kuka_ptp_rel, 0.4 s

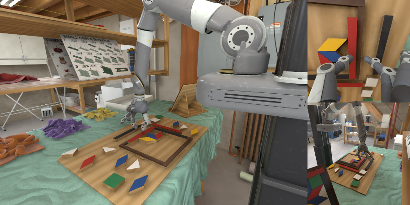R joints 6 55 -6 108 15 18 -28, 562 -101 872, 6 -1 -100, 99 -9 6, 31, tips 0 -28 176, 30 119 162, 0 26 178, -30 117 164. Torso joints 932. Base. Camera 37 599 1259, 50 -83 -26, -86 -51 -2

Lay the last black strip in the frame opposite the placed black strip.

PTP_REL {A1 -3.71, A2 5.70, A3 -3.69, A4 -13.96, A5 -1.36, A6 10.48, A7 -0.29}
GRIP(31.3)
SET_index({index_x 0.0, index_y 1.8, index_z -1.5})
SET_ring({ring_x 0.0, ring_y 4.7, ring_z -4.6})
